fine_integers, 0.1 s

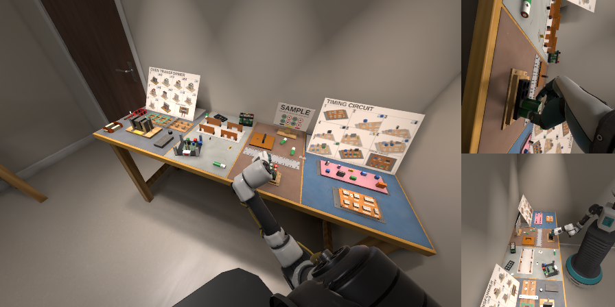R 413 -442 64, -10 -76 -64, 99 -12 -1, 18, tips 15 23 124, 15 69 125, 7 44 69, -10 41 62, -22 40 56. Base. Head -30 38. Camera 106 -47 567, 63 -39 -67, -50 -87 4
41271,-44187,6398,18160,16131,-8595,1767,1479,2346,12432,1506,6860,12519,672,4367,6883,-1034,4054,6215,-2187,3979,5567,0,0,0,-5230,6636

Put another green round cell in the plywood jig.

41260,-44199,6415,18159,16132,-8597,1721,1484,2373,12436,1528,6817,12507,674,4357,7138,-1035,4063,6560,-2108,3990,5825,3,2,5,-5215,6635
